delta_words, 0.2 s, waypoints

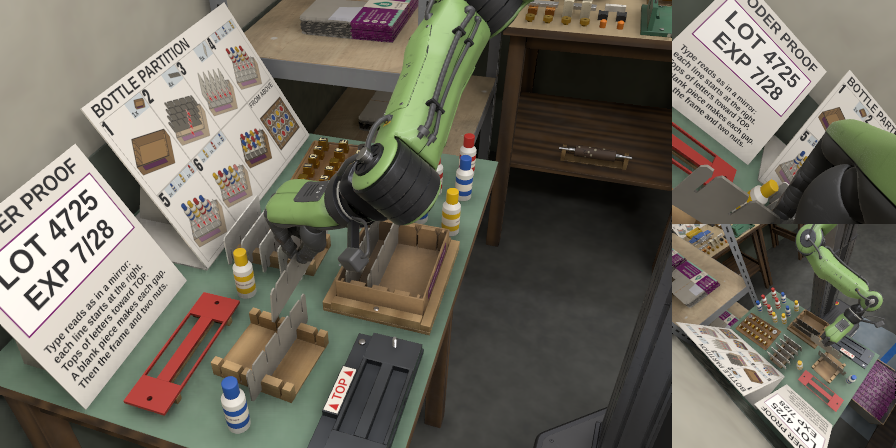R -77 537 624, -10 95 29, -86 -23 45, 0, tips 15 39 124, 17 51 125, 7 44 63, -10 42 56. Base. Camera 688, -3 62 78, 100 5 0

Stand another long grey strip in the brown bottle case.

R right 86 down 13 away 58 tipaway 0 open 1t502511495i502489496m500499501r500499501 B500500499
